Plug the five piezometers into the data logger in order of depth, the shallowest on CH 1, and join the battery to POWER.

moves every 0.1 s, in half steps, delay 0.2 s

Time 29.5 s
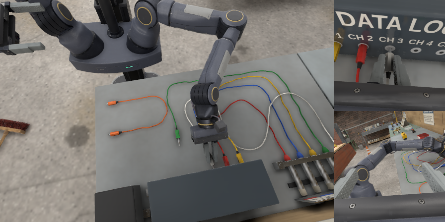C566 R414576344598507518516522404110e350535403 L536647264515561422402500481014e557610382

L505486470
L504486477
L503486481
L501492493
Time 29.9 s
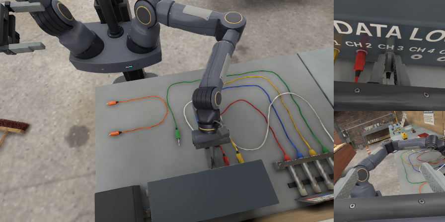C566 R414576345598507518516522404110e350535403 L536647262515562423402500481014e555609379

L499496503e506516510
Re500500500 L498498505
hold
hold
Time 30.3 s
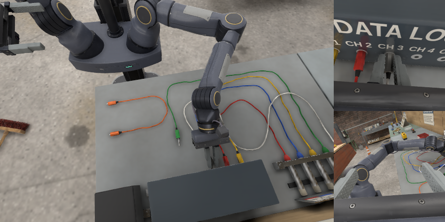C566 R414576344598507518516522404110e350534402 L536647262515560421402500481014e556611380

hold
L497496503500500500516
hold
hold
